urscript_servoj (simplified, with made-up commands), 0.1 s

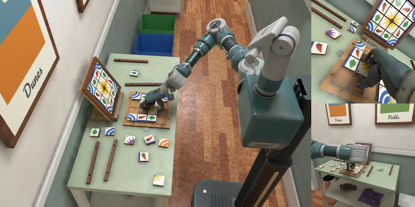R joints 78 74 -105 126 33 -47 79, 464 -211 25, 2 15 -99, 100 0 2, 32, tips 15 14 108, 16 79 109, 6 44 73, -10 41 63, -22 40 57. Torso joints 707. Base. Camera 357 698 1105, 7 -67 -74, -100 -9 0
servoj([1.3612, 1.2932, -1.8401, 2.1933, 0.5835, -0.8190, 1.3726])
rq_move(169)
set_thumb([0.015, 0.014, 0.108])
set_index([0.016, 0.079, 0.109])
set_middle([0.006, 0.044, 0.073])
set_ring([-0.010, 0.041, 0.063])
set_little([-0.022, 0.040, 0.057])
set_torso([0.707])
set_base([0.000, 0.000, 0.0000])

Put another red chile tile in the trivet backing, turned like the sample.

servoj([1.4545, 1.2698, -1.8722, 2.2247, 0.6717, -0.8298, 1.2848])
rq_move(168)
set_thumb([0.015, 0.014, 0.109])
set_index([0.015, 0.079, 0.109])
set_middle([0.006, 0.044, 0.074])
set_ring([-0.010, 0.041, 0.065])
set_little([-0.021, 0.040, 0.059])
set_base([0.000, 0.000, 0.0002])
